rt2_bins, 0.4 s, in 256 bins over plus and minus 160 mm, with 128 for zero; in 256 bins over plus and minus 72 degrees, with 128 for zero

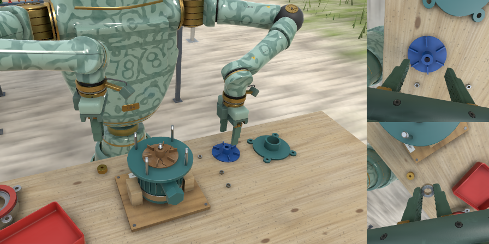R 386 -142 204, 0 0 -100, 94 -34 0, 21. L 368 259 78, 1 0 -100, 100 -1 1, 64. Base. Camera 1072 -221 720, -74 34 -58, 39 92 4

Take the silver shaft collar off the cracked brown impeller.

0 116 105 54 128 128 128 255 128 128 128 128 128 128 108 128 128 128
